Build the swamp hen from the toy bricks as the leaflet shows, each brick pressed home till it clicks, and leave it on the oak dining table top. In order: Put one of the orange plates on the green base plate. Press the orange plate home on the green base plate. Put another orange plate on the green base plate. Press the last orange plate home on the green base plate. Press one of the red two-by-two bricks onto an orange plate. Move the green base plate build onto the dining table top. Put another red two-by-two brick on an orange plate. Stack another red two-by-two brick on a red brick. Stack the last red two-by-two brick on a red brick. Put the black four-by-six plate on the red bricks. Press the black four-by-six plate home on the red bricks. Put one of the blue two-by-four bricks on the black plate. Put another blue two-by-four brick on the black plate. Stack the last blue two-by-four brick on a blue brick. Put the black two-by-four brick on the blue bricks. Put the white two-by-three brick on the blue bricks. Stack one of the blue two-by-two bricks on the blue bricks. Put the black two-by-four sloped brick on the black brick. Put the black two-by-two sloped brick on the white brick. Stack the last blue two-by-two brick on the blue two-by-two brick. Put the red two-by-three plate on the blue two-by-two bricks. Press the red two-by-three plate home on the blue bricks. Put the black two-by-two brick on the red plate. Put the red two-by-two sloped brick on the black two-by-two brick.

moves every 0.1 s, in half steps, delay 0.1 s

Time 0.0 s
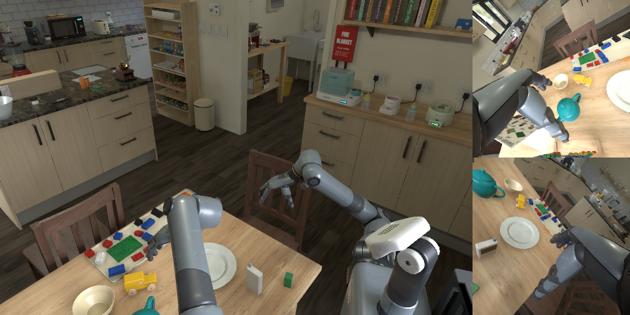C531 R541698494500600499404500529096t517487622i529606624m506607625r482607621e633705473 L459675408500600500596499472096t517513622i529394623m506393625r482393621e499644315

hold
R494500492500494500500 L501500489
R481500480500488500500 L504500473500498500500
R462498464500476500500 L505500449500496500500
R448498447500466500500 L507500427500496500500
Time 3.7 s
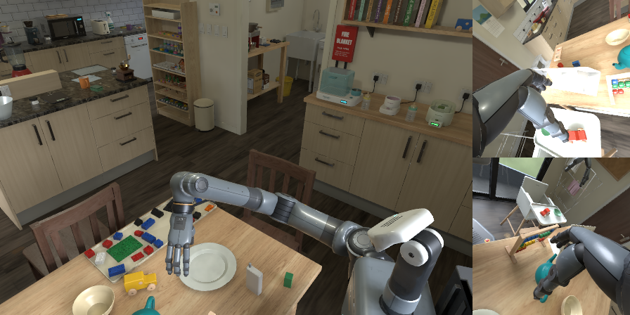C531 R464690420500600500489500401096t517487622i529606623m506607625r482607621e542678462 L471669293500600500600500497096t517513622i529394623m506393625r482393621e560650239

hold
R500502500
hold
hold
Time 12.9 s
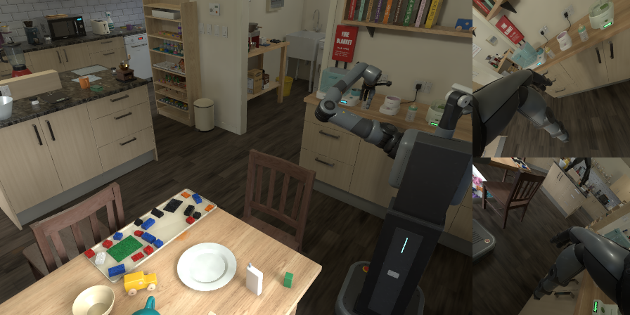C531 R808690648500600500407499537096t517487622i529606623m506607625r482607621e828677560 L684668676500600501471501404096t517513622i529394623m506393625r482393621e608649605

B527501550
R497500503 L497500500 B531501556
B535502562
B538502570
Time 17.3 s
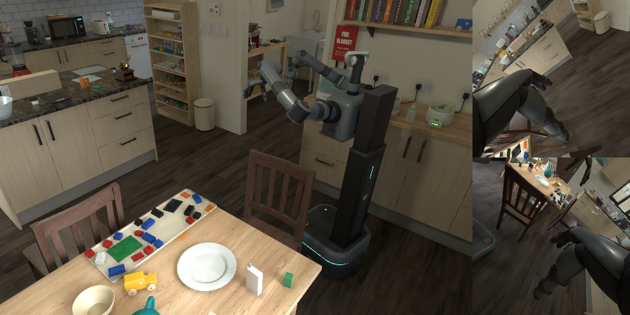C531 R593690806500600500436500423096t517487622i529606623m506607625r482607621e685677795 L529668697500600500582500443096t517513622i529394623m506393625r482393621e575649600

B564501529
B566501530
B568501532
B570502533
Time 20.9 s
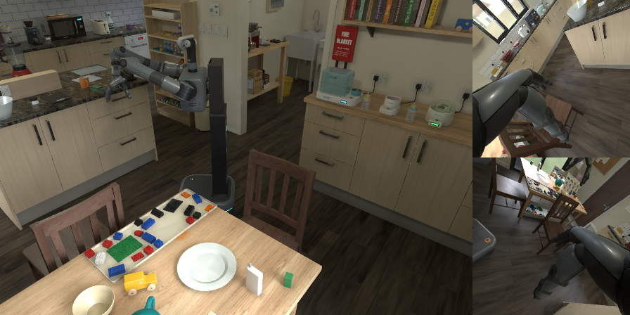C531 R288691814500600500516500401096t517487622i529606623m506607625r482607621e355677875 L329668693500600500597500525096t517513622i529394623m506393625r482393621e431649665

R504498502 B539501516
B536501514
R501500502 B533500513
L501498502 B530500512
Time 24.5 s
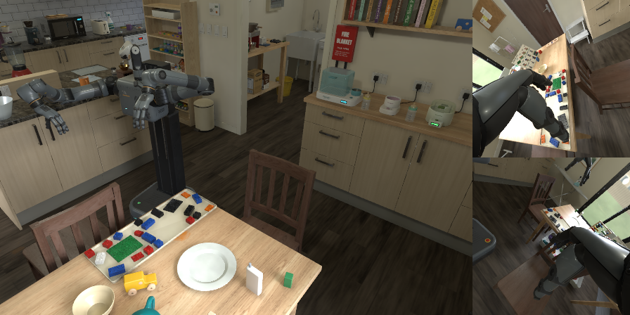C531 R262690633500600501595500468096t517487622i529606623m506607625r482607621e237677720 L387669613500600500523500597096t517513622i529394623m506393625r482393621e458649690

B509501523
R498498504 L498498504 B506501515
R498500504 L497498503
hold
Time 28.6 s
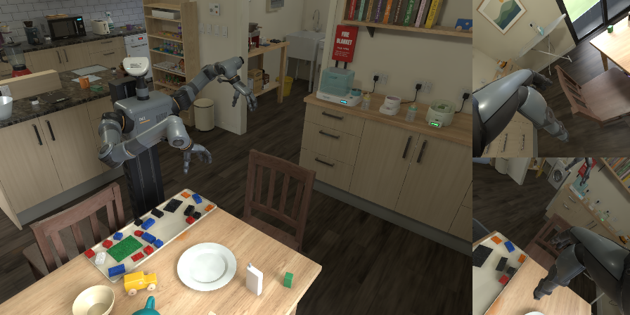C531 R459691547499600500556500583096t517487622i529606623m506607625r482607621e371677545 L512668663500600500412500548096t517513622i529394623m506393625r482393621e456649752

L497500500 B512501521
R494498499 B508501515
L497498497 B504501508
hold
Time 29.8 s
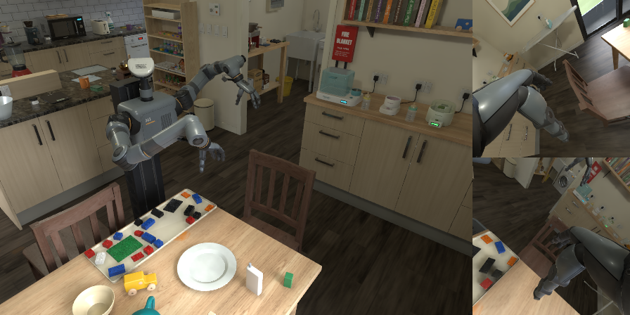C531 R472690550500600500549500587096t517487622i529606623m506607625r482607621e384677542 L516668669500600500409500541096t517513622i529394623m506393625r482393621e455649754

hold
Rm500499500 B500500500
Rm500485500r501492501
Rm500453486r503463497
Ri500499500m500444466r505437472
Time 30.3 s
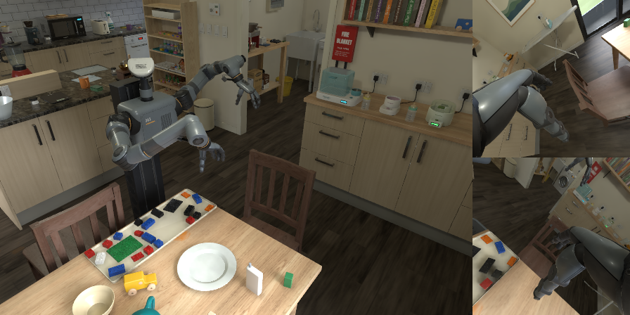C531 R472690550500600500549500587096t517487622i529606623m506598625r482602622e384677542 L516668669500600500409500541096t517513622i529394623m506393625r482393621e455649754

Rm500456454r504445451
Rm500480463r502470454
Rr500493474
hold
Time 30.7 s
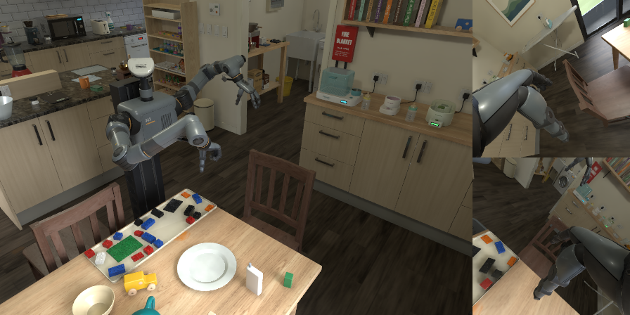C531 R472690550500600500549500587071t517487622i529605624m506545578r487540575e384677542 L516668669500600500409500541096t517513622i529394623m506393625r482393621e455649754

Rr500500494
R500510503500494500500t500505502i499490502
R498526510500486500500t500511502i498484500
R498548520500472500500i499485498
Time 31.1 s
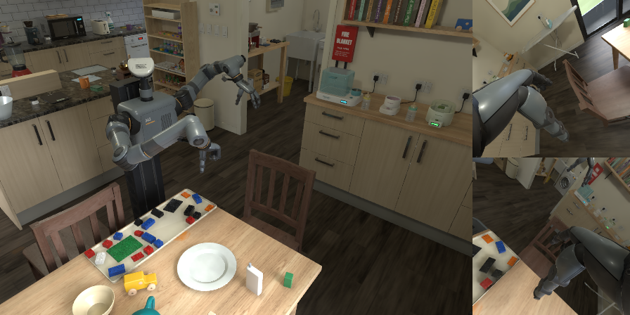C531 R472692550500600500546500589066t517489623i528600625m506544575r487540567e384678542 L516668669500600500409500541096t517513622i529394623m506393625r482393621e455649754

R497570528500458500500t500510500i499488492
R497588537500450500500t500509496i499489486
R496598539500446500500t500510491i500494492e522536518
R495602541500442500500t500513485i500496493e523518515
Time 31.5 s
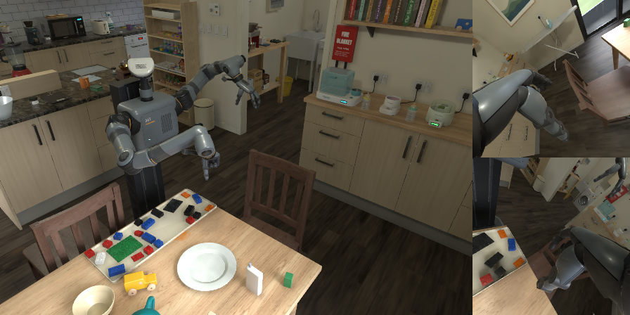C531 R471708557500600500516500599042t517503622i527580614m506544575r487540567e388684544 L516668669500600500409500541096t517513622i529394623m506393625r482393621e455649754

R495602541500440500500t500511493i500498500m500500499e525514518
R495598541500440500500t500512501i499488495m500500497r500500498e535506520
R496596539500438500500t500500498i500499497m500500499r500501500e540498524
R497592537500440500500t500503498i500497499r500500499e539504528
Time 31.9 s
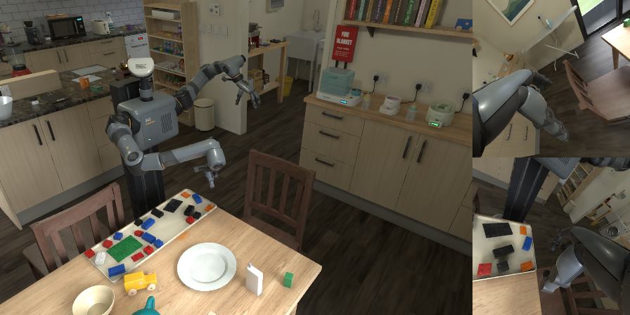C531 R470730566500600500471500596025t517517615i526573610m506544573r487540566e393688548 L516668669500600500409500541096t517513622i529394623m506393625r482393621e455649754

R497590537500446500500t500497493i501506500m500500502r500500501e538510531
R495588535500454500500t500498496e534508529
R497584534499460498500
R497572528499468498500
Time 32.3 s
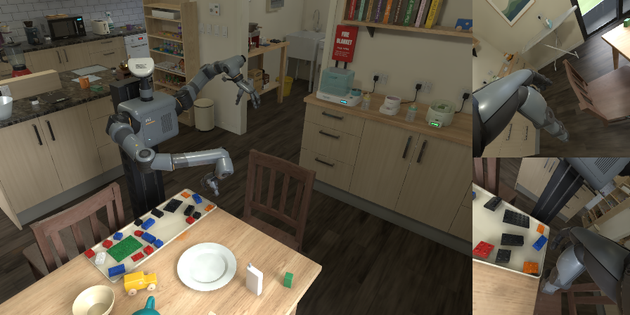C531 R469750574500600500437500577029t517515608i527578609m506544575r487540567e401689554 L516668669500600500409500541096t517513622i529394623m506393625r482393621e455649754

R498554520500476500500
R498530510502484499500
R498512504
hold
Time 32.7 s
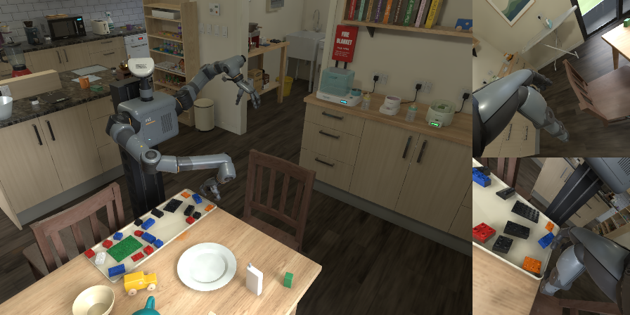C531 R469760577500600500425500566030t517515608i527578609m506544575r487540567e405694560 L516668669500600500409500541096t517513622i529394623m506393625r482393621e455649754

hold
hold
R500504500t500505500i499495500
R500510500
R500512500i499495500
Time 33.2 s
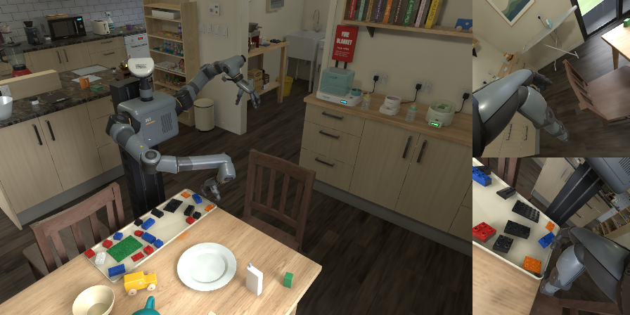C531 R469760577500600500425500566029t517515608i527577609m506544575r487540567e405694560 L516668669500600500409500541096t517513622i529394623m506393625r482393621e455649754

R500512500t500503500i499495500
R500512500t500503500i499495500
R500512500i499495500
R500512500t500503500i500495500
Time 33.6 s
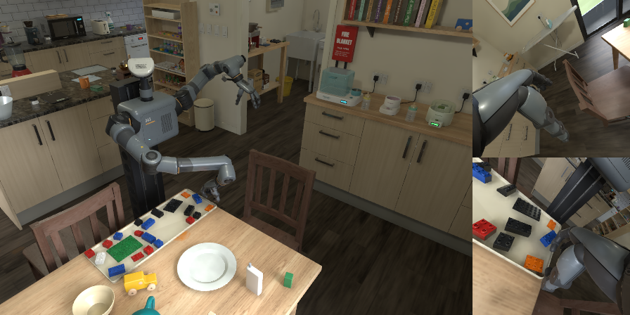C531 R469763577500600500425500566020t517520608i526570609m506544575r487540567e405695561 L516668669500600500409500541096t517513622i529394623m506393625r482393621e455649754

R499514498t500503500i500495500
R496518495500502500500t500503500i500495500
R494522492500504500500t500503500i500495500
R492524491500506500500t500503500i500495500
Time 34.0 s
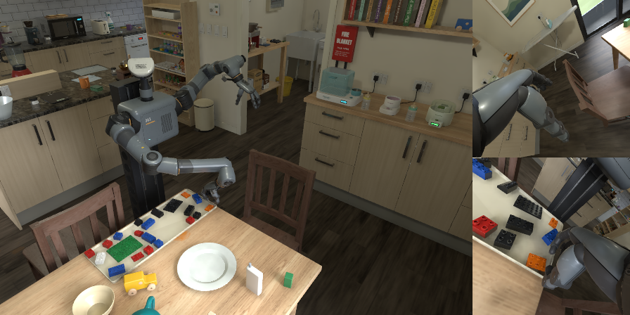C531 R469766577500600500425500567014t517524608i526564609m506544575r487540567e405697561 L516668669500600500409500541096t517513622i529394623m506393625r482393621e455649754

R494524492500506500500t500504500i500495500
R496522495t500504500i500495500
R497518497t500504500i500495500
R499516498t500504500i500495500
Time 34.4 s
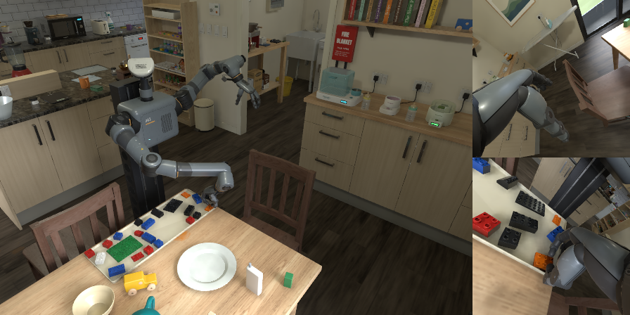C531 R467772575500600500428500569007t517528608i525558609m506544575r487540567e404699562 L516668669500600500409500541096t517513622i529394623m506393625r482393621e455649754

R500516500i500495500
Rt500504499i500495499
Rt500503500i500497500
Rt500504500
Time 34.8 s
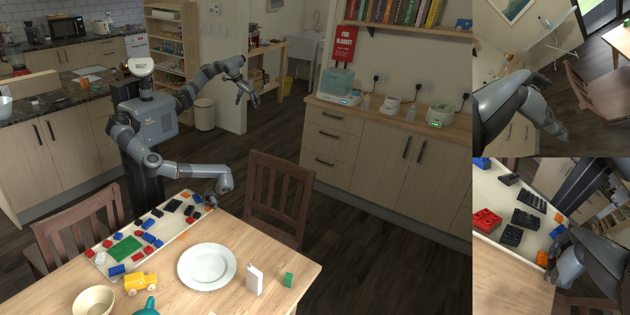C531 R467774575500600500428500569000t518533607i524552609m506544575r487540567e405700563 L516668669500600500409500541096t517513622i529394623m506393625r482393621e455649754

R500506500t500504501
R498506501i500500501
R493504504t499503501
R484502508t499503501e485498482
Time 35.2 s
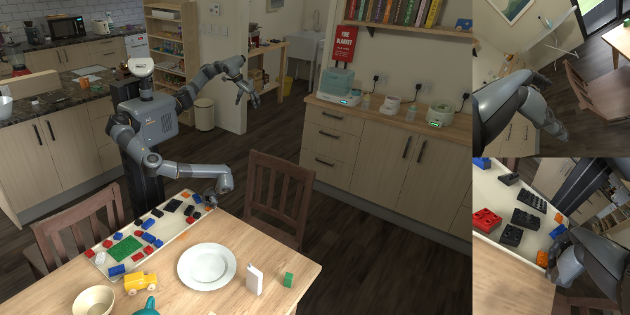C531 R467774575500600500428500569000t518537607i524550608m506544575r487540567e405700563 L516668669500600500409500541096t517513622i529394623m506393625r482393621e455649754

R479502509t500504501
R481502508t500504500
R487502506t501503498i500496498m500500499
R494500502t502511493i499488492m500500497r500500497
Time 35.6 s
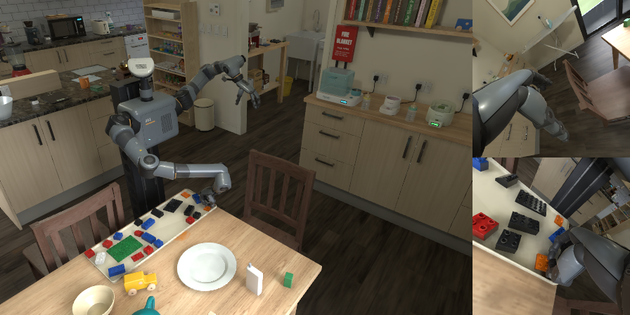C531 R464774577500600500428500569000t517539608i524551609m506544575r487540567e401700558 L516668669500600500409500541096t517513622i529394623m506393625r482393621e455649754

R498488501t504519487i498482485
R501472502t505519487i499482485m500500497
R507454505500494500500t504510494i500492492m500500499
R512446505500490500500t503492501i501512501m500500502r500500502
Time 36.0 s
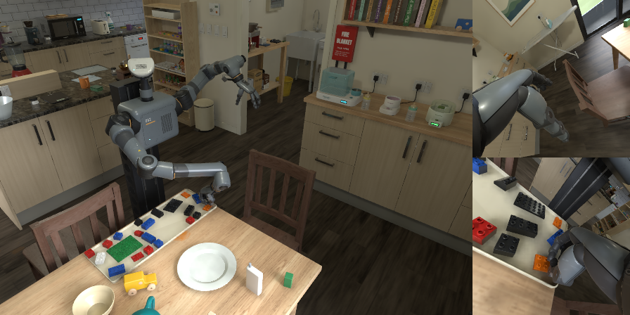C531 R464771577500600500428500569000t515542605i524547607m506544572r487540564e400699557 L516668669500600500409500541096t517513622i529394623m506393625r482393621e455649754

R514454507500490500500t501479502i502522502m500500503r500500503
R511470507498492501500t500477503i502525503m500500503
R505484503t501483502
hold
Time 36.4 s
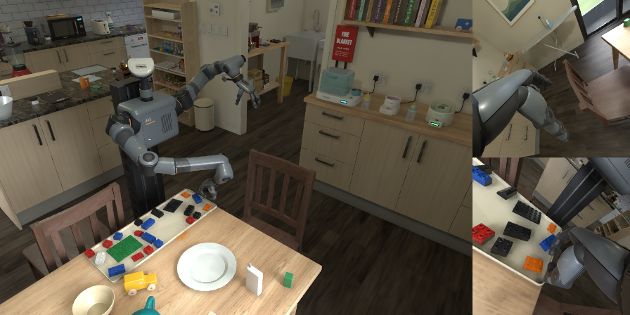C531 R466762579500600500423500564012t516526607i526566609m506544574r487540566e403695558 L516668669500600500409500541096t517513622i529394623m506393625r482393621e455649754

Rt501497500
R500500500
Rt500503500i500497500
R501506502t500505500i499495500
